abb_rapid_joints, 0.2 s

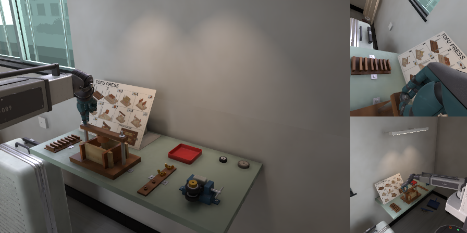R joints -24 87 101 20 -55 -34, 637 332 172, -1 0 -100, 63 78 0, 15, tips 14 32 122, 23 64 123, 6 61 122, -8 29 64, -17 31 56. Torso joints 701. Base. Camera 55 -609 597, 74 57 -36, 61 -79 2
MoveAbsJ [-23.8,87.1,100.8,19.9,-55.1,-33.7], vmax, fine, tool0;
g_MoveTo 15.5;
Set_thumb [14.5,32.2,121.7];
Set_index [22.9,63.9,123.0];
Set_middle [5.7,61.4,122.4];
Set_ring [-7.8,28.7,63.8];
Set_little [-16.9,31.2,56.2];
Set_torso [701.4];
Set_base [0.0,0.0,0.0];

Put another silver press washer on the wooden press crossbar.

MoveAbsJ [-23.8,86.3,101.3,20.1,-54.4,-34.1], vmax, fine, tool0;
g_MoveTo 1.0;
Set_thumb [16.1,41.9,118.4];
Set_index [22.1,57.5,121.8];
Set_middle [5.6,56.2,120.5];
Set_ring [-8.6,29.2,63.2];
Set_little [-16.2,31.2,56.8];
